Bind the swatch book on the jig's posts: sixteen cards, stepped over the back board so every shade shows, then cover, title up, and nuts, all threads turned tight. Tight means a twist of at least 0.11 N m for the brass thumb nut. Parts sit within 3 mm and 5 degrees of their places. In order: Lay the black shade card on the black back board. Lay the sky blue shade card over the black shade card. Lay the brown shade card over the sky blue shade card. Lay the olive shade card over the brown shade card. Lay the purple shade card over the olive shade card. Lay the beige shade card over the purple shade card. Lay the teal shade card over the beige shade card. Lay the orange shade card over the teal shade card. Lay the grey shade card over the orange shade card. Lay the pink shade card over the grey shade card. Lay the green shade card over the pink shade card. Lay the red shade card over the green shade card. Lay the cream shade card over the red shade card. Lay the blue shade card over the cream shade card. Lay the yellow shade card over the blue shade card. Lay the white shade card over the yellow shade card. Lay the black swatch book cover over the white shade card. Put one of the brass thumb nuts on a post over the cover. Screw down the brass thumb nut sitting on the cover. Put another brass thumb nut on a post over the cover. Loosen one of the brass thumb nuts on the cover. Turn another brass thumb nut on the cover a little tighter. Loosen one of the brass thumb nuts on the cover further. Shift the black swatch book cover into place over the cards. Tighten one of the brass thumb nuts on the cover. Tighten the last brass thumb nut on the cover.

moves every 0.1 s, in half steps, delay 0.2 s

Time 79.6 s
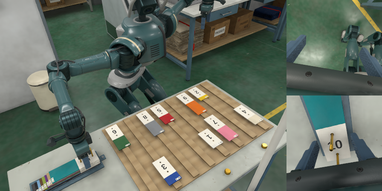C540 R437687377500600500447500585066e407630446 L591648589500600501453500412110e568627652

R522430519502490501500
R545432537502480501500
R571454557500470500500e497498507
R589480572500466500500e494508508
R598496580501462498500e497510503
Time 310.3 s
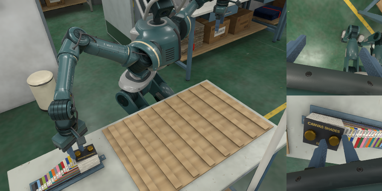C540 R434674375500600500446500416032e433596447 L610648579500600501454500411110e586627641

R546496529
R544512528e501488518
R529524519
R510526507
R502518501
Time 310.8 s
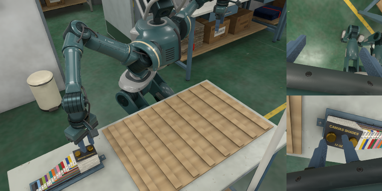C540 R444674381500600500447500416032e435592451 L610648579500600501454500411110e586627641

hold
hold
hold
R498500499498500499497
R498502499
R500502500500500500471
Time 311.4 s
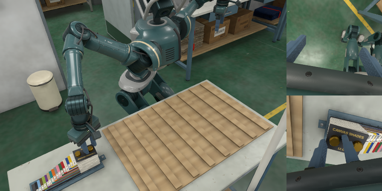C540 R444677382500600500446500416032e434593450 L610648579500600501454500411110e586627641

hold
hold
hold
R500500500500476500500
R500500500502434501500
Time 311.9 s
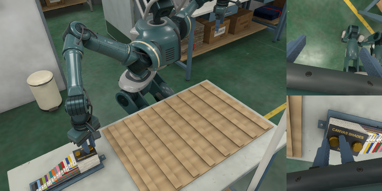C540 R444677381500600500446500416021e434593450 L610648579500600501454500411110e586627641

R500500500502402501500e473532506
R500500500502394501500
R500500500502392501500
R500500500504390502500e479536504
R502500501504392502500
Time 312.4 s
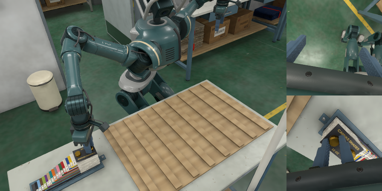C540 R444677381500600499514499401021e429599452 L610648579500600501454500411110e586627641

R499502502504392502500
R499502502502392501500e483530503
R499502502504392502500
R499502502504392502500
R499502502503392503500e487528499
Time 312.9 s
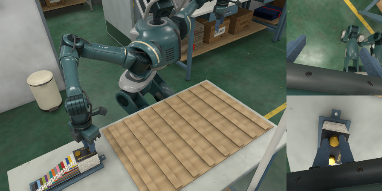C540 R444677381501600499586499449021e425606453 L610648579500600501454500411110e586627641

R499502502501392503500
R500502500502392501500
R500502500504392502500
R500502500503392503500e493526495
R500502500502392501500
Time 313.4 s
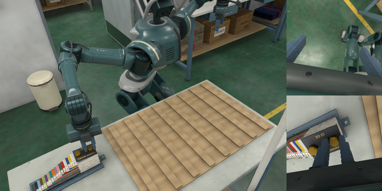C540 R444677381501600500589500545021e421613453 L610648579500600501454500411110e586627641

R500502500502390501500
R498502499502392501500
R498502499502392501500e495522498
R498502499502392501500
R498502499504390502500
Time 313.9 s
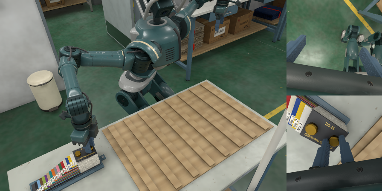C540 R444677382500600500502500600021e420620453 L610648579500600501454500411110e586627641

R498502499504392502500e498518495
R498502499502392501500
R500502500502392501500
R500502500501392503500e498512499
R500502500501416503510
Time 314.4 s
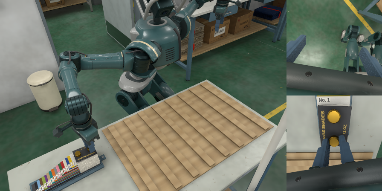C540 R444676382501600500417501555021e419624453 L610648579500600501454500411110e586627641

R500502500502456501509
hold
hold
R500500500499524502500
R501500498499566502500
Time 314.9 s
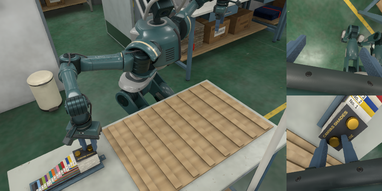C540 R444677382501600500400501510030e418626452 L610648579500600501454500411110e586627641

R500500500498594499500e501490503
R500500500498604499500
R498500499498606499500
R500500500498606499500e502490501
R500500500498606499500
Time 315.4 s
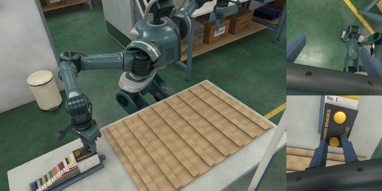C540 R444677381500600500430500572030e419622452 L610648579500600501454500411110e586627641

R500500500496606498500
R500500500496604498500
R500498500498604499500e504484502
R500500500498606499500
R500500500498606499500
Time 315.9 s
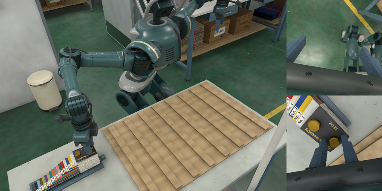C540 R444677382500600500519500598030e420618453 L610648579500600501454500411110e586627641

R500500500498606499500e506482501
R500498500498608499500
R500500500498606499500
R500500500498606499500
R500500500498604499500e507480499
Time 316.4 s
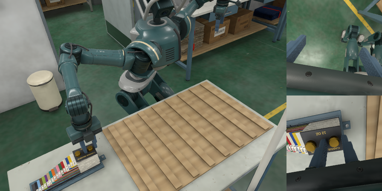C540 R444677381500600500588500548030e422614453 L610648579500600501454500411110e586627641

R500498500498606499500
R500500500498606499500
R500500500498604499500
R500500500498604499500e513474499
R500500500498606499500
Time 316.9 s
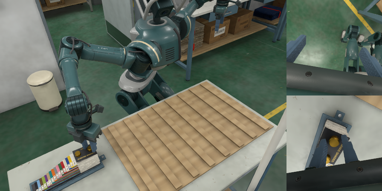C540 R444677382500600500589500454030e424607453 L610648579500600501454500411110e586627641

R500500500498606499500
R500500500497606501500e519472496
R500500500498606499500
R500498500498604499500
R498498499498582499500
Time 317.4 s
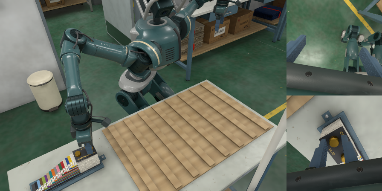C540 R444677382500600500502500400030e430598451 L610648579500600501454500411110e586627641

R500500500498540499500
hold
R500500500500500500500
hold
hold
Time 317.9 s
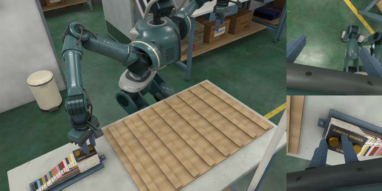C540 R444677381500600500456500410030e433594451 L610648579500600501454500411110e586627641

hold
R499500502500500500470
hold
R500500500
hold
R500500500500476500500
R500500500502436501500e481524504
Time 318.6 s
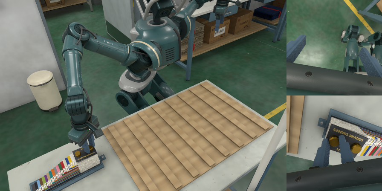C540 R444677382500600500456500410021e433594451 L610648579500600501454500411110e586627641

R500502500502406501500
R500502500502396501500
R500502500504394502500e477534503
R500502500504392502500
R500502500504394502500
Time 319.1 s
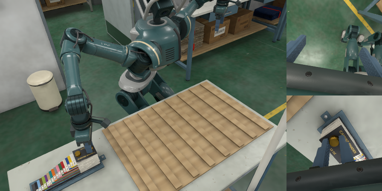C540 R444677382500600499533500406021e427601452 L610648579500600501454500411110e586627641

R500502500502394501500
R499502502504394502500e484534502
R499502502504394502500
R499502502504394502500
R499502502504394502500
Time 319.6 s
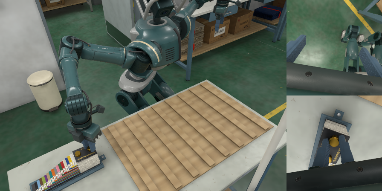C540 R444677381500600499597500475021e423609453 L610648579500600501454500411110e586627641

R499502502504394502500e490528498
R499502502503394503500
R499502502501392503500
R499502502502394501500
R499502502504394502500e495522498
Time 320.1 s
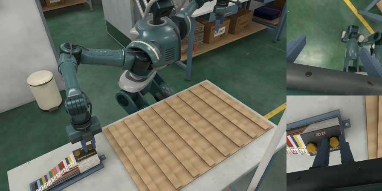C540 R444677381500600499575500566021e421615453 L610648579500600501454500411110e586627641

R499502502504394502500
R499502502504394502500
R499502502502394501500e496516500
R499502502502394501500
R499502502504392502500e496518498
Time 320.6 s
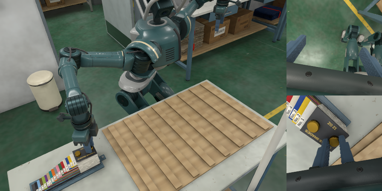C540 R444676381500600500497500600021e420619453 L610648579500600501454500411110e586627641

R499502502504392502500
R499502502504394502500
R498502499504394502500e497516497
R500502500504394502500
R500502500502418501510
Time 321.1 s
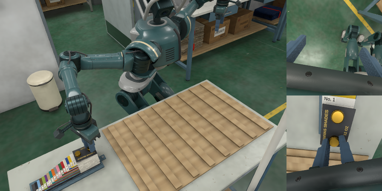C540 R444676382500600499416501554021e419623453 L610648579500600501454500411110e586627641

R500502500502458501509
hold
R500500500
R500500500499524502500
R500500500497566501500e500500500
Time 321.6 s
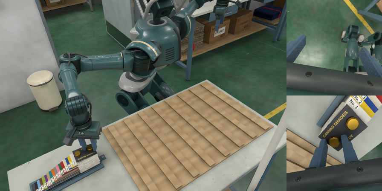C540 R444677382500600500400500509030e419626452 L610648579500600501454500411110e586627641

R500500500498594499500
R500500500498604499500
R498500499498606499500
R500500500498606499500
R500500500496606498500e502486505
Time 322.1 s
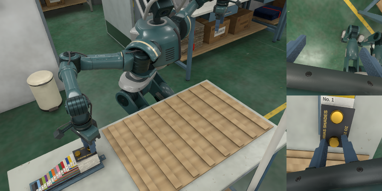C540 R444677382500600500429500570030e419624452 L610648579500600501454500411110e586627641

R500500500498604499500
R500498500498606499500e503486503
R500498500498606499500
R500500500498606499500
R500500500498606499500e504484502
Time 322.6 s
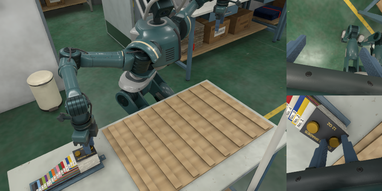C540 R444677382500600500528500596030e420618453 L610648579500600501454500411110e586627641

R500500500498606499500
R500500500498606499500
R500500500498606499500
R500500500498606499500e508478501
R500500500498606499500
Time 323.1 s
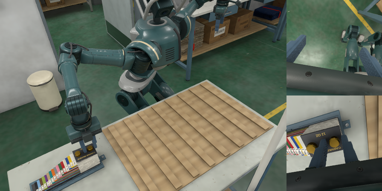C540 R444677382500600500595500531030e422613453 L610648579500600501454500411110e586627641

R500500500497604501500e508478501
R500498500497606501500
R500500500498606499500
R500500500498606499500
R500500500498606499500e514476498
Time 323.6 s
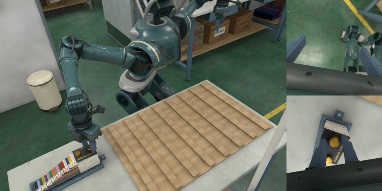C540 R444677382500600500579500439030e425606453 L610648579500600501454500411110e586627641

R500500500498606499500
R500500500496606498500
R500498500498606499500
R500498500498604499500e520470494
R500500500498582499500
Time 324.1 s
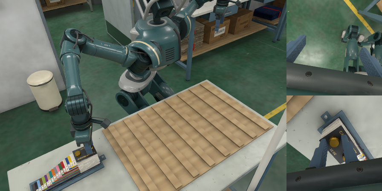C540 R444677382500600500493500400030e430598452 L610648579500600501454500411110e586627641

R500502500498542499500
R500500500
hold
hold
R500500500500500500471
hold
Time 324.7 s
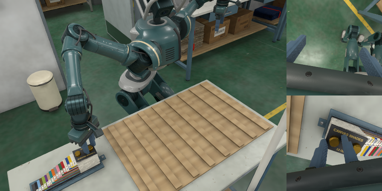C540 R444677382500600500457500410030e432595451 L610648579500600501454500411110e586627641

hold
hold
hold
hold
R500500500502476501500
R500500500502434501500
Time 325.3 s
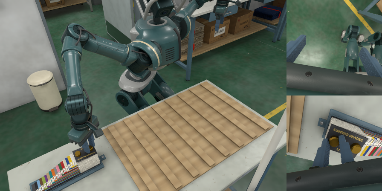C540 R444677382500600500457500410021e432595451 L610648579500600501454500411110e586627641

R500500500502404501500e478534506
R500500500502396501500
R500500500504394502500
R500502500504394502500e480532500
R499502502504394502500
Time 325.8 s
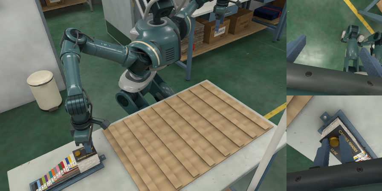C540 R444677382500600499516499401021e428600453 L610648579500600501454500411110e586627641

R499502502504392502500
R499502502504392502500e487530501
R499502502504394502500
R499502502504394502500
R499502502504394502500e489526500
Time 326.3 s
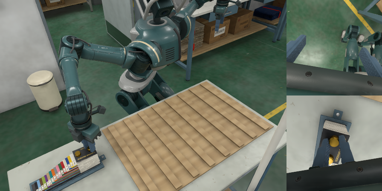C540 R444676381500600500594499467021e423610453 L610648579500600501454500411110e586627641

R499502502501394503500
R499502502501394503500
R499502502503394503500e495522498
R499502502504394502500
R499502502502394501500
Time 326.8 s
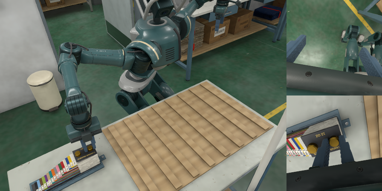C540 R444676381500600499580500560021e421616453 L610648579500600501454500411110e586627641

R499502502502396501500
R499502502504394502500e495520498
R499502502504394502500
R499502502504392502500
R499502502504394502500e497518497
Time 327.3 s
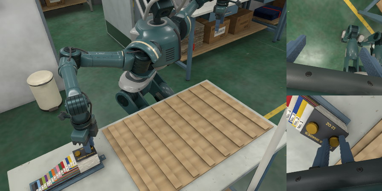C540 R444676381500600499506501600021e419620453 L610648579500600501454500411110e586627641

R499502502504394502500
R499502502504394502500
R499502502504394502500e499512497
R499502502503394503500
R500502500503416503510
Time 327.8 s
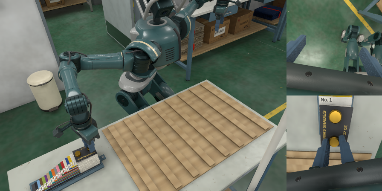C540 R444676382501600499420501560021e419624453 L610648579500600501454500411110e586627641

R500502500502458501508
hold
hold
R500500500499524502500e500500500
R500500500499566502500
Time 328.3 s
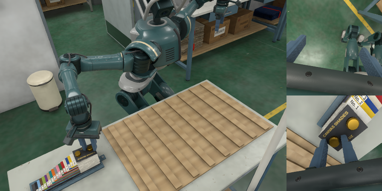C540 R444677382501600500400501507029e418626453 L610648579500600501454500411110e586627641

R500500500498596499500
R500500500498604499500e501488503
R498500499498606499500
R500500500498606499500
R500500500498606499500e502490501
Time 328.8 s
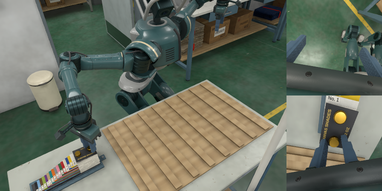C540 R444677382500600500421500562029e419624453 L610648579500600501454500411110e586627641

R500500500498604499500
R500500500498604499500
R500500500498606499500
R500498500496606498500e503486503
R500500500496606498500
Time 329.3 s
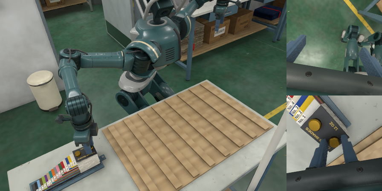C540 R444677382500600500507500600029e420620453 L610648579500600501454500411110e586627641

R500500500498606499500
R500500500498606499500
R500500500498606499500e506480501
R500500500498606499500
R500500500498606499500
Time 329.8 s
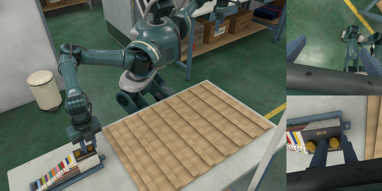C540 R444677382500600500591500542029e421614453 L610648579500600501454500411110e586627641

R500498500498606499500e508478501
R500498500498606499500
R500500500498606499500
R500500500498606499500
R500500500498606499500e513474499
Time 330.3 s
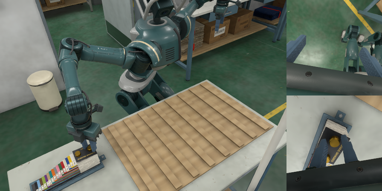C540 R444677382500600500586500448029e424607453 L610648579500600501454500411110e586627641

R500500500498604499500
R500500500498604499500
R500498500498606499500e519470496
R500500500498606499500
R500500500498582499500
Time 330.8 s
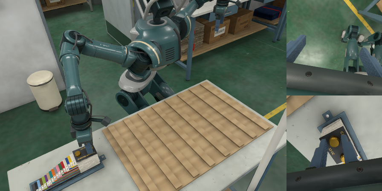C540 R444677382500600500515500401029e428601452 L610648579500600501454500411110e586627641

R500500500500542500500
hold
hold
hold
hold
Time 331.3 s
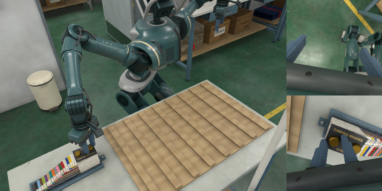C540 R444677382500600500459500409029e432596451 L610648579500600501454500411110e586627641

hold
R500502500
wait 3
R502500501500500500537
hold
hold
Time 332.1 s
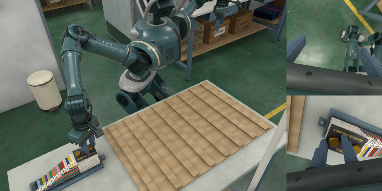C540 R444677382500600500459500409029e431596451 L610648579500600501454500411110e586627641

hold
hold
hold
hold
hold
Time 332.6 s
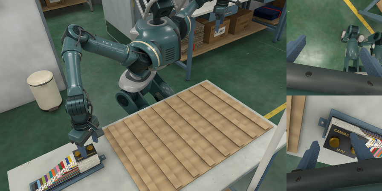C540 R444677382500600500459500409066e432596451 L610648579500600501454500411110e586627641

R498500499500492500500
R499498497500476500500
R497496497500466500500e487516505
R495496498500464500500
R491498496500462500500
R492498494500462500500
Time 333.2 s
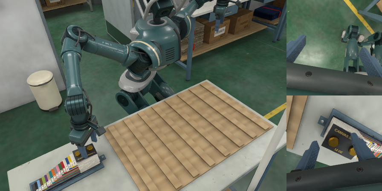C540 R444676381500600500476500403066e430598452 L610648579500600501454500411110e586627641

R492498494499462502500
R489498495501462503500
R489500495502462501500
R490500493500464500500
R492500494500464500500e489520500
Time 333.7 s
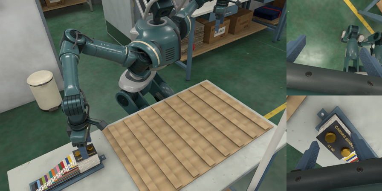C540 R441676380500600500512500401066e428601451 L610648579500600501454500411110e586627641

R493500495502462501500
R495500496502462501500
R495500498500462500500
R496500498500472500500
R498500499500486500500
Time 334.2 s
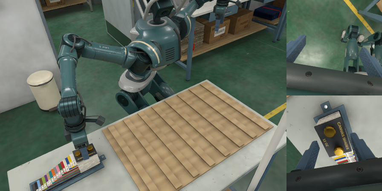C540 R439676379500600500545500411066e426605451 L610648579500600501454500411110e586627641

hold
hold
R499508502
R499514502
R500514500
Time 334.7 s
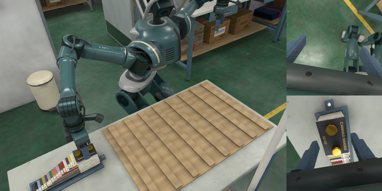C540 R439676378500600500554500416066e425606451 L610648579500600501454500411110e586627641

R501508498
R500504500
hold
hold
R500500500500500500484
